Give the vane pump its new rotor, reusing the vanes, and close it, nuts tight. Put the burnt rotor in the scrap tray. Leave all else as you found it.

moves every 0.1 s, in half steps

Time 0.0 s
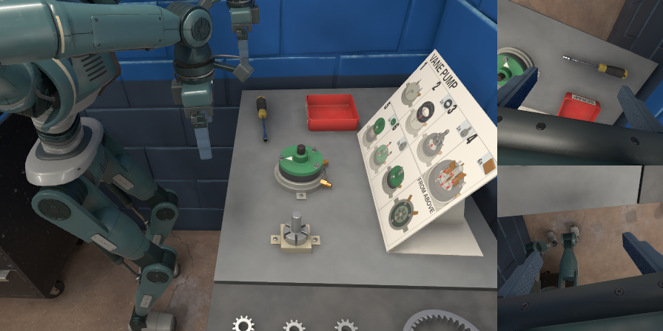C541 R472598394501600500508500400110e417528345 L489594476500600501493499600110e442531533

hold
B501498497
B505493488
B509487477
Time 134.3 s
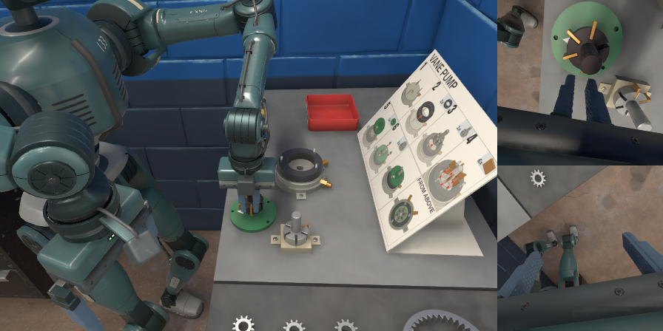C541 R453598316501600500463500407110e382528295 L491642385500600500600500491016e499561455

hold
hold
L501506502
L501512502
L500516500500502500500
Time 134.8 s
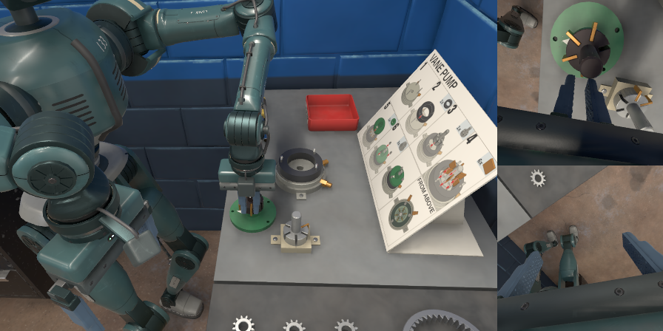C541 R453598316501600500463500407110e382528295 L491643385500600500600500491016e499562455

L500516500
L501514502
L501512502
L501512502
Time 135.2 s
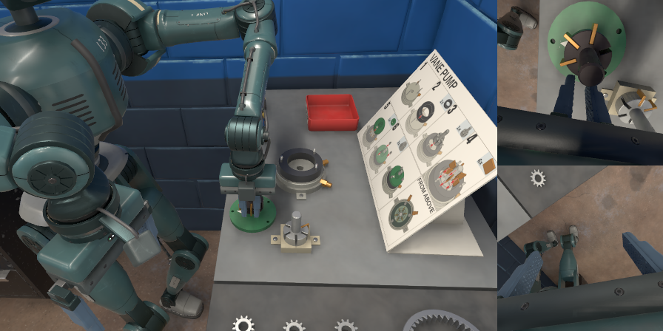C541 R453598316501600500463500407110e382528295 L491646385500600500600500491016e499564454

L501510502
L501506502
hold
hold
L500500500500500500484
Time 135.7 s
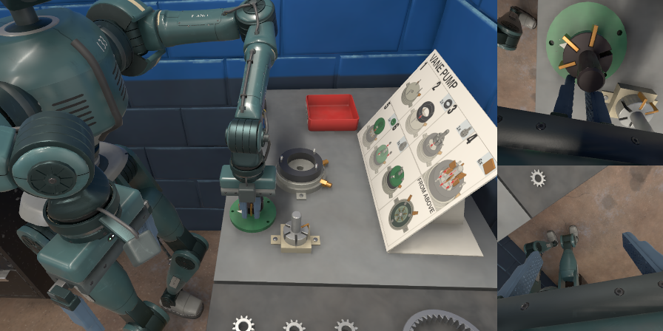C541 R453598315501600500463500407110e382528295 L491648385500600500600500491016e499565455

hold
hold
hold
hold
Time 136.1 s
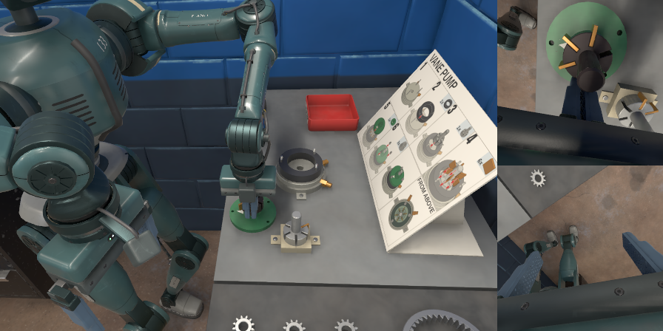C541 R453598315501600500463500407110e382528295 L491648385500600500600500491003e499565455

hold
hold
L499478492
L498454484e495468493
L505428483500494500500
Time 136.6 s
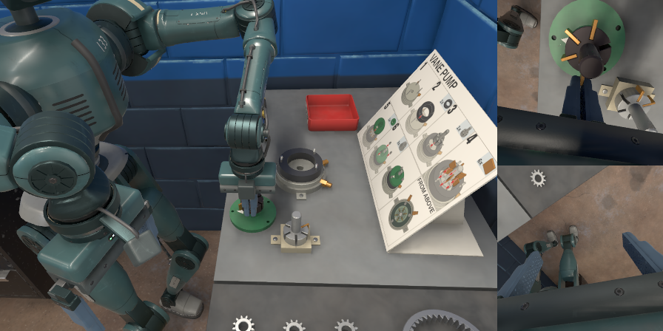C541 R453598316501600500463500407110e382528295 L491643384500600500600500491003e498562454

L517416487500484500500
L536432482500468500500
L555458476500450500500
L576480464500432500500e493500464
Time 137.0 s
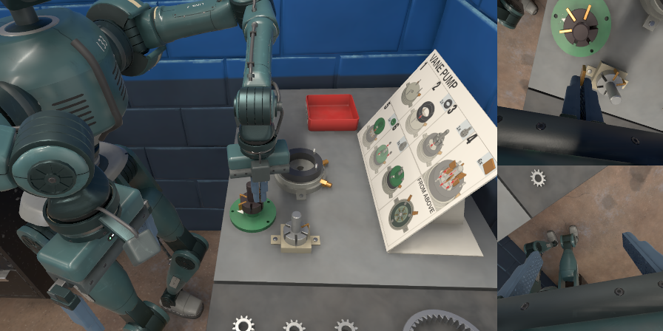C541 R453598316501600499463500407110e382528295 L499628380500600500599500515003e497556452

L591494458501420502500e490508450
L591502458500418500500e489516440
L585504460500424500500e484520440
L567512469499440498500
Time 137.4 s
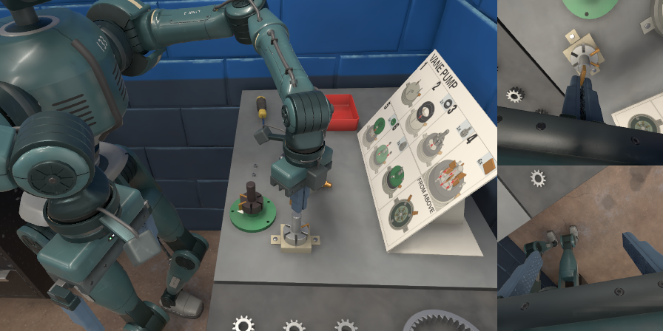C541 R453598315501600499463500407110e382528295 L518627371499600500573501568003e495559440

L549526478499456498500
L527550488499476498500
L511566496499490498500
L503560501
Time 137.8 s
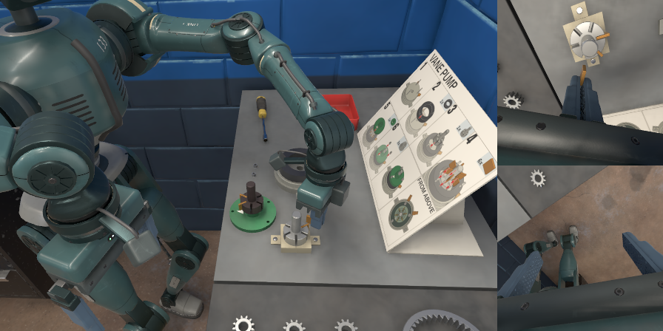C541 R453598315501600499463500407110e382528295 L525637368500600500556500583003e493567434

L496542501500500500500
L496522501
hold
hold
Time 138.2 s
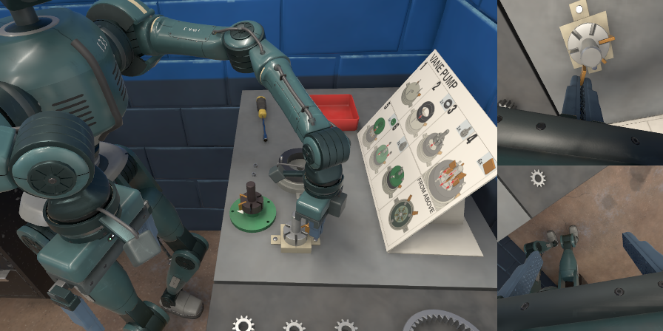C541 R453598315501600500463500407110e382528295 L525643368500600500556500583003e493570433

hold
L495508504
L492516507500498500500
L493518505
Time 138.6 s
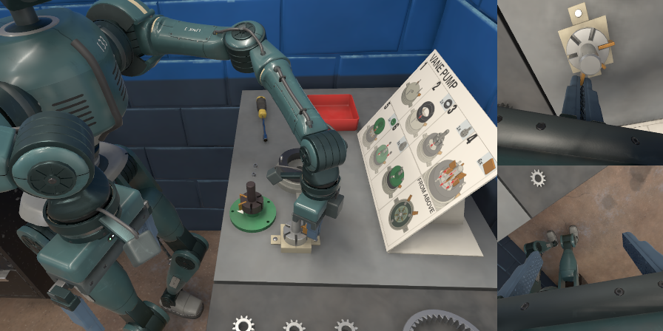C541 R453598315501600500463500407110e382528295 L524645369500600500556500583003e493570434

L499516503
L500514500
L500514500
L500514500
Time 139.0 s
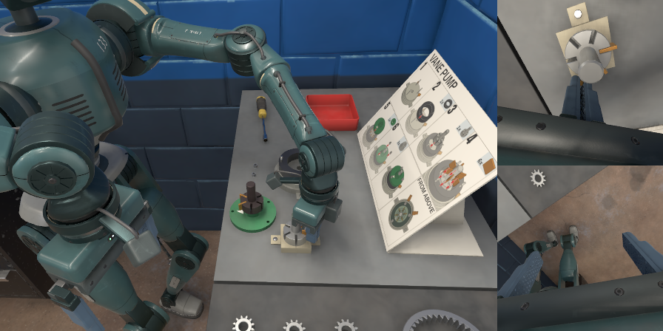C541 R453598315501600500463500407110e382528295 L524648369500600500556500583003e493572434

L500514500
L498512501
L497508503
L497504503
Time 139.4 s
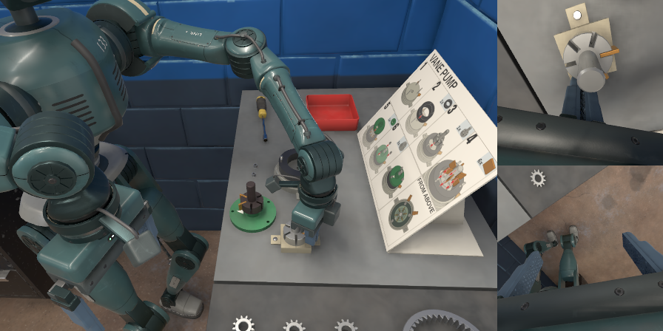C541 R453598315501600500463500407110e382528295 L523651369500600500556500583003e493574434

hold
hold
hold
L498502501500500500513
Le498494494
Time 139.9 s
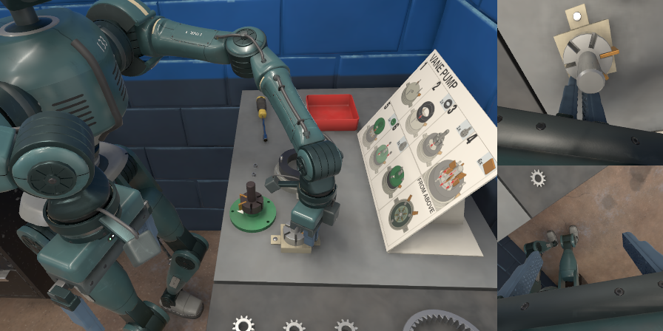C541 R453598315501600500463500407110e382528295 L523651369500600500556500583012e493574435

L500500500
hold
L505488496
L512468493
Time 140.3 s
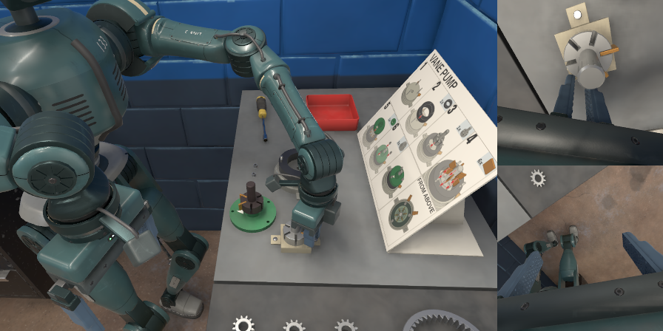C541 R453598316501600500463500407110e382528295 L524649369500600500556500583016e493573434

L509442495500504500500
L496418499500512500500e503448509
L480408509500530500500
L465410519502550499500
